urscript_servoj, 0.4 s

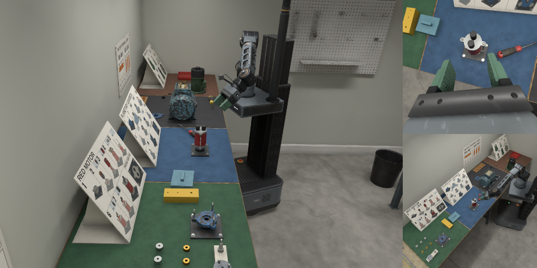R joints -59 37 81 -56 50 -87, 468 456 247, 74 -1 -68, -1 -100 0, 60. Torso joints 506. Base. Camera 1173 1795 840, -37 -81 -45, -92 40 4
servoj([-1.0377, 0.6400, 1.4103, -0.9777, 0.8781, -1.5171])
rq_move(93)
set_torso([0.506])
set_base([0.000, 0.000, 0.0000])

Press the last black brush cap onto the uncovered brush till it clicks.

halt
